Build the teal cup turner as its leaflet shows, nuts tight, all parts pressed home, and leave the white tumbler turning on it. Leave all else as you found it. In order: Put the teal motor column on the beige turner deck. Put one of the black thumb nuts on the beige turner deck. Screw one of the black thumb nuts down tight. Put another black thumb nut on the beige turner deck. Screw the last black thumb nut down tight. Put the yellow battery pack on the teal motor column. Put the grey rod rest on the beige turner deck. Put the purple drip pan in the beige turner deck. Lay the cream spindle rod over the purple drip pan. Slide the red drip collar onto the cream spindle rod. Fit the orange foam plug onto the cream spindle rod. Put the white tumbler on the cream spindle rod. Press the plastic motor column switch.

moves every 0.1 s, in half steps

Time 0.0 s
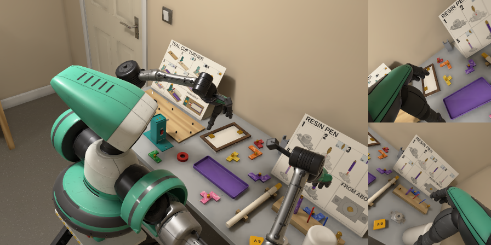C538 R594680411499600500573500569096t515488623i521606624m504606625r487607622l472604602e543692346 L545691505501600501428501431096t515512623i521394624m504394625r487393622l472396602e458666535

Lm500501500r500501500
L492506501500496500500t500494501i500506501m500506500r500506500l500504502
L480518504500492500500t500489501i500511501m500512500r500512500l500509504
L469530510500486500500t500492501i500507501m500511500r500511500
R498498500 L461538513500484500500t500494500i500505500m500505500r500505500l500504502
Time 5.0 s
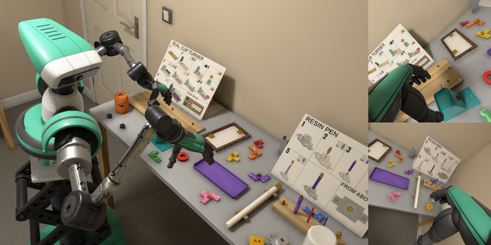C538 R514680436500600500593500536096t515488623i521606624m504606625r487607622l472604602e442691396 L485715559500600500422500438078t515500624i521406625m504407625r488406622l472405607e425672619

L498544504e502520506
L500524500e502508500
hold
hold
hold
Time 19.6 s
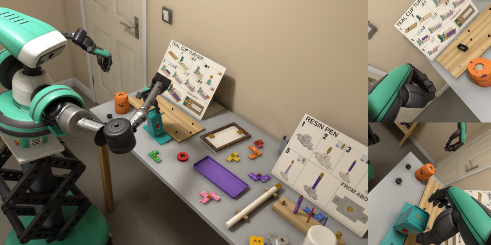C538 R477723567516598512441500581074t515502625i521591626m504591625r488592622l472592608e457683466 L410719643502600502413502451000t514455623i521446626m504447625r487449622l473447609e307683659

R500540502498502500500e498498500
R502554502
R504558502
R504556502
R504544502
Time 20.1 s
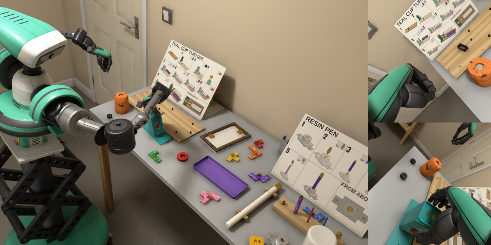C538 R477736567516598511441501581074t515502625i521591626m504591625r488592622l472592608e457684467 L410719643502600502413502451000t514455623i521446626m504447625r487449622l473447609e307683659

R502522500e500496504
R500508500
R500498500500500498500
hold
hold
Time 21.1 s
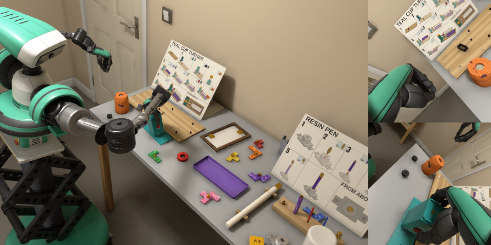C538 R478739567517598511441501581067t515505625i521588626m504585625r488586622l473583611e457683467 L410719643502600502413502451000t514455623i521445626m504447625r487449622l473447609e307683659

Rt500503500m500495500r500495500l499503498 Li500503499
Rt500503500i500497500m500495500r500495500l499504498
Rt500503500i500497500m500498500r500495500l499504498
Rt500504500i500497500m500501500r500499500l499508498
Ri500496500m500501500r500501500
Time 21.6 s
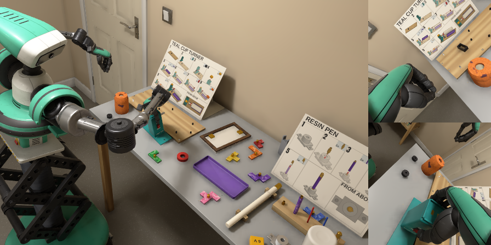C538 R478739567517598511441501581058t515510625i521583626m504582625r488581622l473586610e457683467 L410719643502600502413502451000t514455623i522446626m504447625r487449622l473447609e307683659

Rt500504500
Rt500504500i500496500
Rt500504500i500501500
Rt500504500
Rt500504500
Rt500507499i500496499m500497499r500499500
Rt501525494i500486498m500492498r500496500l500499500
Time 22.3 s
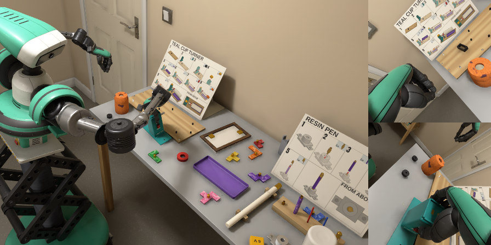C538 R478739567517598511441501581052t515516625i521582626m504582625r488582622l472590609e457683467 L410719643502600502413502451000t514455623i522446626m504447625r487449622l473447609e307683659

Rt503540486i500478496m500487497r500494499
Rt504544483i499475495m500486497r500493499l500498501
Rt504545482i499473494m500484497r500492499l500497501
hold
Rl500499500
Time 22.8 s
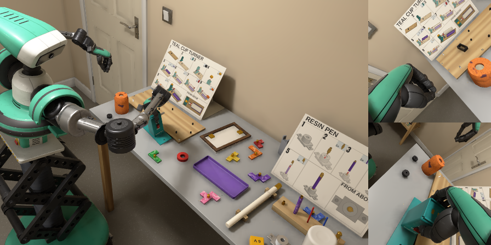C538 R478739567517598511441501581048t516518624i521581625m504581625r487581622l472586610e457683467 L410719643502600502413502451000t514455623i522446626m504447625r487449622l473447609e307683659

hold
R500496500
R500486500
R500474500m501484496l500499500
R498464502
R498464500
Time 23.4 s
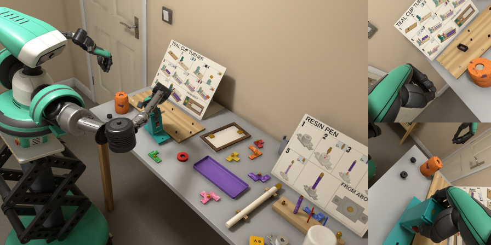C538 R478735567516598511441501581048t518519624i521581625m504581625r487580622l472585610e457683467 L410719643501600502413502451000t514455623i522446626m504447625r487449622l473447609e307683659

R498472500
hold
Rt500544482r501493499l500499500
hold
R498492500500502500500
R500480498500506500500
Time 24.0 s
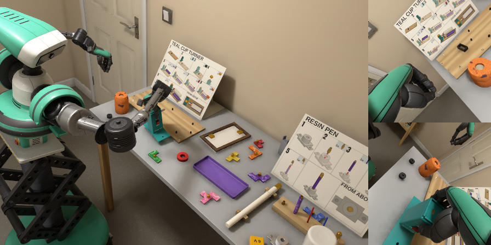C538 R478732567516598510442501581048t517518624i521581625m504581625r487580622l472584610e457682467 L410719643501600502413502451000t514455623i522446626m504447625r487449622l473447609e307683659

R506470494502512500500
R515468491502524500500
R519476489502534500500
R521480488502538500500
R523480488502540500500t499545482l500499500
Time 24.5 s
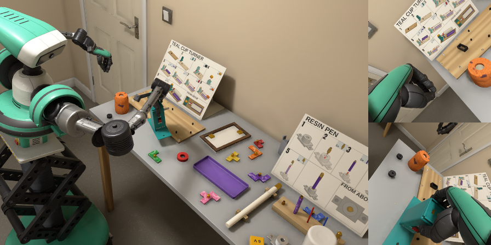C538 R481727566517598508458500591048t517518624i521581625m504581625r487580622l472584610e455683463 L410719643501600502413502451000t514455623i522446626m504447625r487449622l473447609e307683659

R523478488502540500500
R523478490502540498500
R523480490502540500500
R523478488502540500500
R523480488500540500500
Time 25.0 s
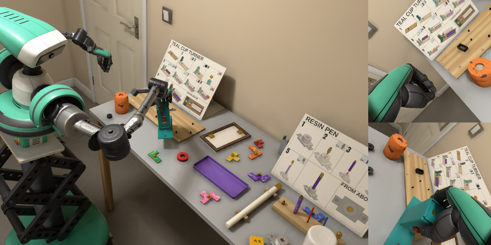C538 R488723562518598502497498600048t516518624i521581625m504581625r487581622l472583610e452685460 L410719643501600502413502451000t514455623i522446626m504447625r487449622l473447609e307683659

R523478490500540498500
R523480490502540500500
R521480490502536500500
R517484491500528500500
R510486495500520498500
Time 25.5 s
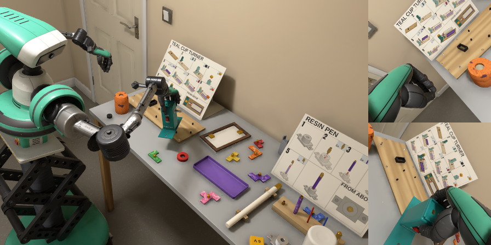C538 R495719560518598497529498596048t516518624i521581625m504581625r487581622l472583610e452685459 L410719643501600502413502451000t514455623i522446626m504447625r487449622l473447609e307683659

hold
hold
hold
hold
hold
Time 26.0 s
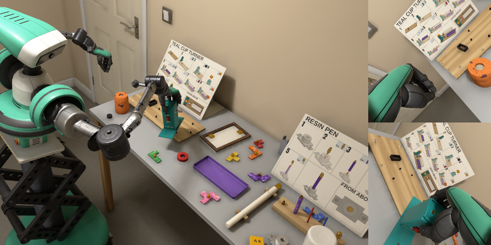C538 R495719559518598496533498594048t516518624i521581625m504581625r487581622l472583610e452685459 L410719643501600502413502451000t514455623i522446626m504447625r487449622l473447609e307683659

hold
hold
B500501504
B501504514
R496494500 B503507528
B504511542
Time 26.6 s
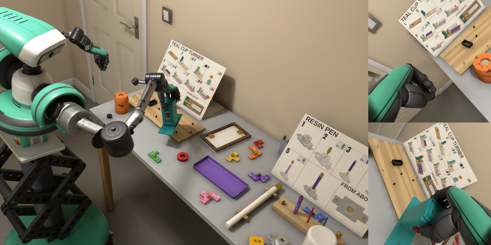C538 R493719568518598498527497596048t516518624i521581625m504581625r487581622l472583610e454685465 L404719647501600502416502446000t514455623i522446626m504447625r487449622l473447609e302683659

B505515555
B505517565
B506519572
B506520577
B506520577
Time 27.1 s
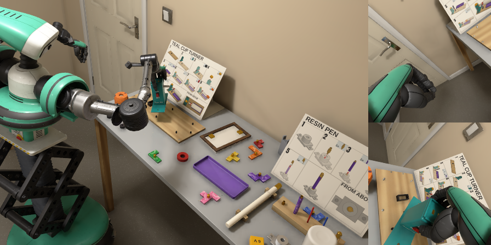C538 R476719612518598502503498600048t516518624i521581625m504581625r487581622l472583610e464685500 L370719667501600502431502427000t514455623i522446626m504447625r487449622l473447609e271683653

B506519574
B506518568
B505515560
B504512547
B503509533
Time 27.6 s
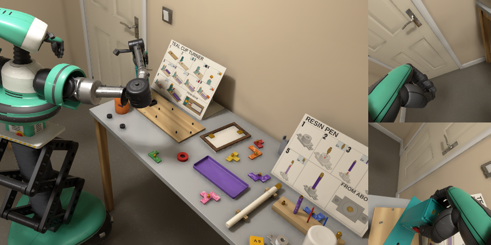C538 R454719645518598505482498598048t516518624i521581625m504581625r487581622l472583610e466685535 L339719676501600502448502415000t514455623i522446626m504447625r487449622l473447609e243683640

B502505518
hold
hold
Rt499544482m501484496
hold
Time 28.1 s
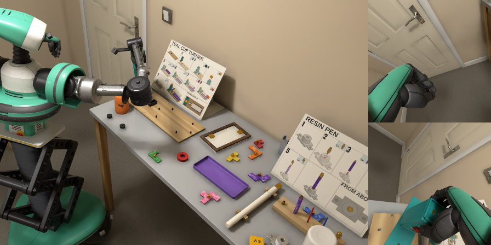C538 R452719647517598506480498598048t515518624i521580625m504581625r487581622l472583610e465685540 L336719676500600502450502414000t514455623i522446626m504447625r487449622l473447609e239683638

hold
R498494500500508500500
R502496498502516502500
R506498498502526502500t503545482
R506498496500532504500
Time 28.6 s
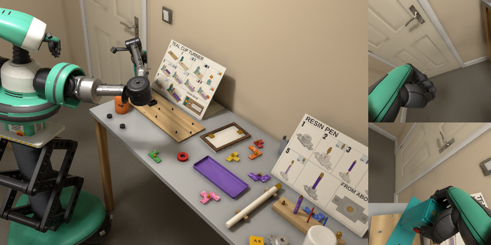C538 R453719647516599504494497600048t513518624i521580625m504581625r488581622l472583610e465685540 L336719676500600502450502414000t514455623i522446626m504447625r487449622l473447609e239683638

R504498498500536504500
R504498498502536504500
R506498498502536502500
R508498497500538504500
R506498496500538504500
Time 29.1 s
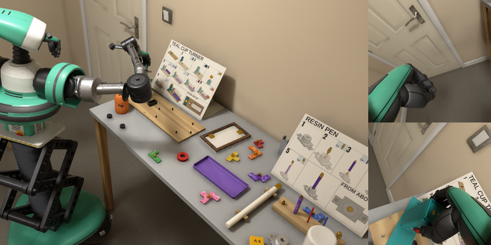C538 R454720647512599499527498596048t514518624i521580625m504581625r488581622l472583610e465683541 L336719676500600502450502414000t514455623i522446626m504447625r487449622l473447609e239683638

R506496498500538504500
R506496498500536504500
R506498498502536504500
R506498496502536504500t504545482i500474495
R504500496500536504500
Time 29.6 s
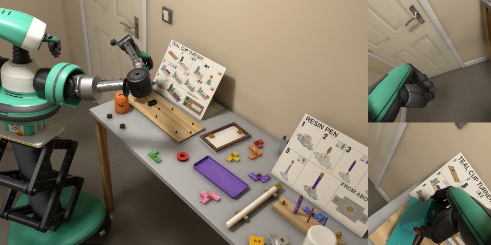C538 R456721646507600496557499582048t514518624i521580625m504581625r488581622l472583610e465679545 L336719676500600502450502414000t514455623i522446626m504447625r487449622l473447609e239683638

R506510498500536504500
R504522498500530502500e500496520
R502532498500520502500
R500532498
R500520498 Li499503499
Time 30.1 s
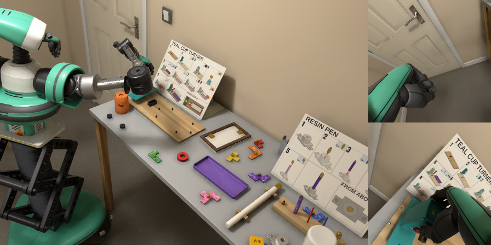C538 R457728646504600495571501571048t514518624i522580626m505581625r488581622l472583610e465678549 L336719676500600502450502414000t514455623i522446626m504447625r487449622l473447609e239683638

hold
Rt505545482i499474494
hold
R498494500
R498496500500506500500 Li500502499
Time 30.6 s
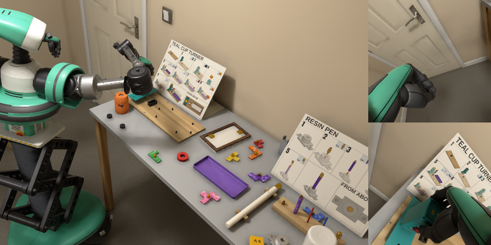C538 R457729646504600495571500570048t516518624i522580626m505580625r488580622l472583610e465678549 L336719676500600502450502414000t514455624i521446626m504447625r487449622l473447609e239683638

R500498502500510500500
R500500502500512500500
R500500502500510500500
hold
hold
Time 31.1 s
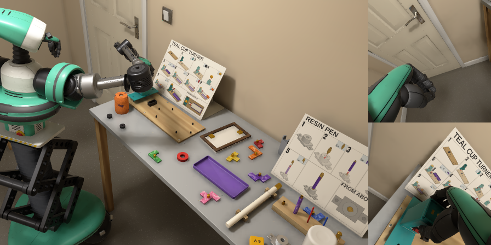C538 R457730647503600495576501565048t516518624i522580626m505580625r488580622l472583610e465676551 L336719676500600502450502414000t514455623i521446626m504447625r487449622l473447609e239683638

hold
R496504498500496500500
R494512496500494500500
R496510496500494500500
hold
hold
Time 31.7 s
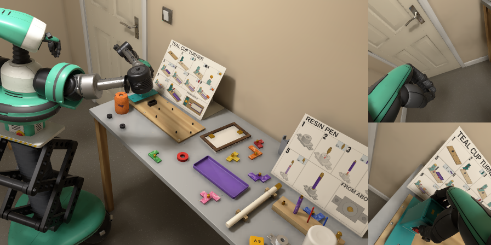C538 R457732646503600495574501567048t516518624i521580626m505580625r488580622l472583610e465678550 L336719676500600502450502414000t514455623i521446626m504447625r487449622l473447609e239683638

hold
hold
Li500503499
R500494500
hold
hold
Li499503499
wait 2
R500498500
R502500498t502545482
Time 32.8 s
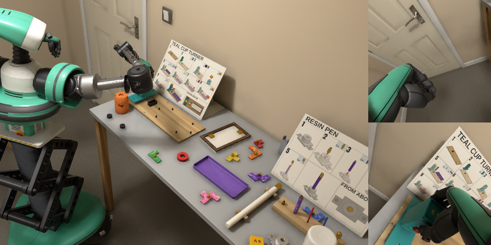C538 R457733646503600495574501567048t516518624i521580626m505580625r488580622l472583610e465678550 L336719676500600502450502414000t514455624i521446626m504447625r487449622l473447609e239683638

R502500498500500502500
R502498498
R502498500
R500500498
hold
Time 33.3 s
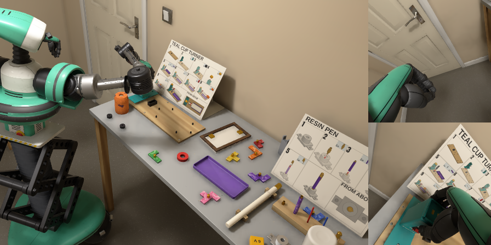C538 R458734646502600495574502567048t516518624i521580626m505580625r488580622l472583610e465678550 L336719676500600502450502414000t514455623i521446626m504447625r487449622l473447609e239683638

R498500498 Li500502499
R500502500
R500504500
R498504498
R498504498
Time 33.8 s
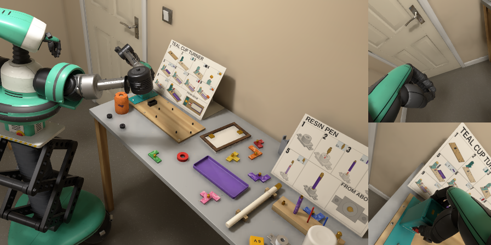C538 R458736646502600495574502567048t516518624i521580626m505580625r488580622l472583610e465679550 L336719676500600502450502414000t514455623i521446626m504447625r487449622l473447609e239683638

R498506498
R498504500
R498506500
R500510498
R500496500
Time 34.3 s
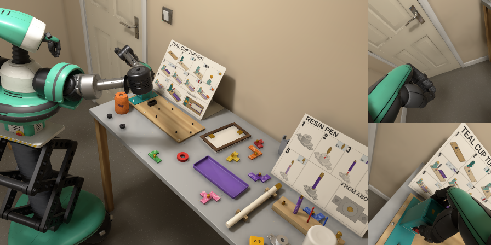C538 R457737646503600496574501567048t516518624i521580626m505580625r488580622l472583610e465679551 L336719676500600503450502414000t514455623i521446626m504447625r487449622l473447609e239683638

hold
R500496500
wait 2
Rt501545482
R500500498t500537488i499479496m500487497r501494499
Rt499515497i500492499m500495499r500498500 Li500503499
Rt500499500i500501500m500501500r500501500
Rt500499500i500501500m500501500r500501500l500502500
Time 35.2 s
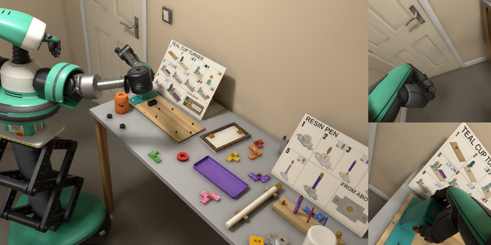C538 R457737646503600495574501567050t516517624i521581625m504581626r488581622l472583610e465678551 L336719676500600502450502414000t514455623i522446625m504447625r487449622l473447609e239683638

Rt500499500i500501500m500502500r500502500l500503500
Rt500499500i500502500m500502500r500502500 Li499503499
Rt500495500i500505500m500505500r500505500l501502500
Rt499488500i500511500m500509500r500510500l501507498
Rt499490500i500508500r500508500l500508497
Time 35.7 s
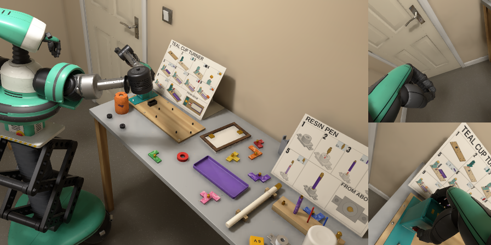C538 R457737646503600495574502567063t516510625i521588626m504588626r488588622l473589609e465678550 L336719676500600502450502414000t514455623i521446626m504447625r487449622l473447609e239683638

Rt499494500i500503500m500503500r500503500
R500496498t499499500i500497500m500498500r500498500l500502499
R500482496i500496500l500501500
R503464492t500501500l499500500
R507450489t500501500l499499500
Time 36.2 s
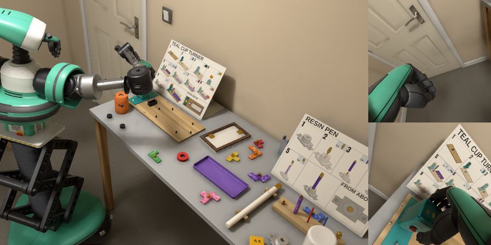C538 R458732645502600495574501567069t515505625i521589626m504589626r488589622l472591608e465678549 L336719676500600502450502414000t514455623i521446626m504447625r487449622l473447609e239683638

R507444487
R507448489
R505458492l501498501
R502478494
R502490498l501500500
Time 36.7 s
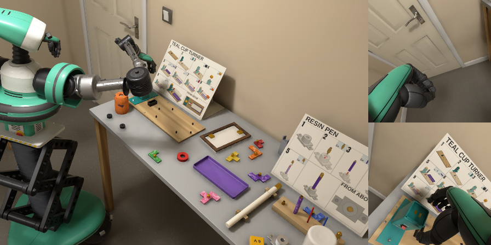C538 R459722643502600495574501567069t515505625i521588626m504589626r488589622l473589609e465678546 L336719676500600502450502414000t514455623i521446626m504447625r487449622l473447609e239683638

Rl500501500
R500500500l499502499
hold
Li500502500
hold
hold
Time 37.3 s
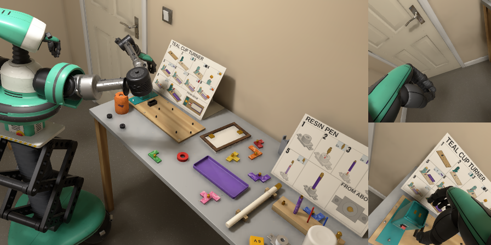C538 R459722643502600495574502567069t515505625i521588626m504589626r488589622l472591608e465678546 L336719676500600502450502414000t514455624i521446626m504447625r487449622l473447609e239683638

Li500503499
hold
R500500500
hold
Ri500501500m500499500l501497501
Rt500496500i498505500m500490498r500494499
Rt500490500i496511500m500469483r500472491l502486502
Rt500486499i495514499m501461464r501454468l506459491
Rt500487498i496511498m502469454r502461452l507451466
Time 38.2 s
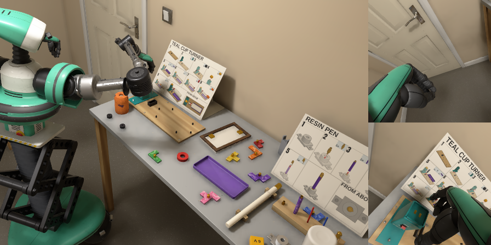C538 R459722643502600495574502567069t515493624i517602625m505551598r489549600l477558606e465678546 L336719676500600502450502414000t514455624i521446626m504447625r487449622l473447609e239683638

Rr502481460l503469454
Rm501496486l501491465
Rm500499496l499503485
Rr500500498l501500496
Rr500501496l500501496
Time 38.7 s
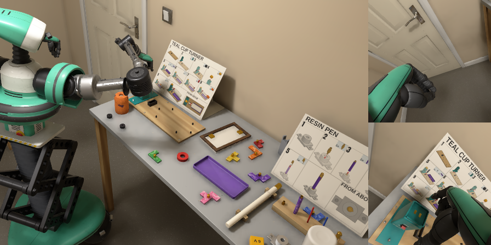C538 R459722643502600495574502567072t515488623i516606624m506543575r490540569l479539563e465678546 L336719676500600502450502414000t514455624i521446626m504447625r487449622l473447609e239683638

hold
R496486496r500500498l500500498
R493468491
R489446489
R485430487
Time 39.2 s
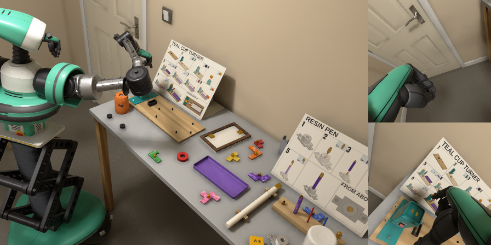C538 R458717642502600495574501567072t515488623i516606624m506543574r490540566l479539560e465677546 L336719676500600502450502414000t514455624i521446626m504447625r487449622l473447609e239683638

R485430487
R489446489
R493468493
R498486498
R500496500
